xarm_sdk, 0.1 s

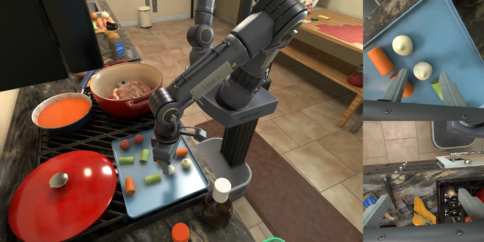R 266 -345 302, 0 0 -100, 0 100 0, 110. L 461 384 52, 0 0 -100, 64 76 0, 51. Base. Camera 575 742 575, -29 -67 -68, -92 40 0
right.set_servo_cartesian([266.2, -345.5, 301.7, -179.9, -0.1, 180.0])
right.set_gripper_position(850)
left.set_servo_cartesian([461.0, 384.5, 51.6, 179.9, 0.0, 139.9])
left.set_gripper_position(392)
base.move(0.0, 0.0, 0.0)

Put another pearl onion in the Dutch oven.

right.set_servo_cartesian([266.1, -345.2, 301.8, -179.8, -0.1, 180.0])
left.set_servo_cartesian([459.5, 384.5, 31.1, 179.9, -0.1, 140.1])
base.move(0.1, 0.1, 0.0)
